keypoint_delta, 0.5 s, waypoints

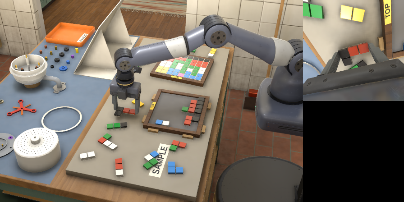R -98 975 1232, 0 100 1, 96 0 -27, 78. Base. Camera 1035, 0 61 80, 100 0 0

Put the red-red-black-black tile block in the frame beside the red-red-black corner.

R548481480533500543473499460 B500500500
